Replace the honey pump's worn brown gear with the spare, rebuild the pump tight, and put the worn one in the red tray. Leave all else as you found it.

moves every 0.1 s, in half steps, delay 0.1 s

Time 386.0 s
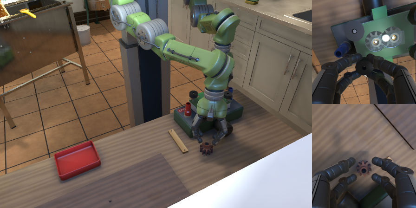C539 R538652392495598480403500525030t519477647i518523647m482523646r482477646e492590464 L556640453501600500401501487006t519511645i518489645m482488645r482512645e548596528

L500500502500586500500t499494498i502511496m502510496r502490496
L500500504500600500500i502510496m502509496r502490496
L500500504500604500500i502510496m502509496r502490496
L500500502500606500500i502511496m502509496r502490496e502504496
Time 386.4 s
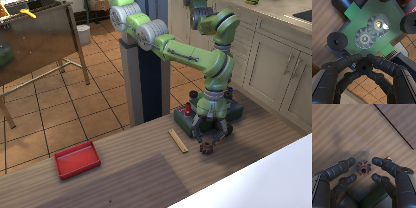C539 R538652392495598480403500525030t519477647i518523647m482523646r482477646e492590464 L556640453500600500414500550007t518511645i518489645m482489645r482513645e548599528

L500500502500606500500i502511496m502509496r502490496e500498496
L500500504500606500500i502510496m502509496r502490496e500498496
L500500504500606500500i502510496m502509496r502490496
L500500502500606500500i502511495m502509496r502490496e500500496
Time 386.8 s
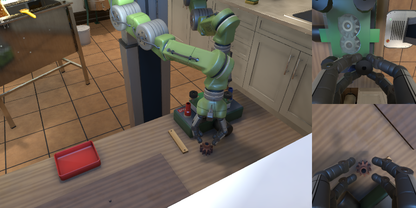C539 R538652392495598480403500525030t519477647i518523647m482523646r482477646e493589464 L556640453500600500475500597006t518511645i518489646m482488645r482513645e548599528

Re500504500 L500500502500606500500i502511495m502509496r502490496
Re502508498 L500500502500606500500i502510495m502509496r502490496e500496498
L500500502500606498500i502510496m502509496r502490496
L500500502500608498500i502511496m502509496r502490496e500498496
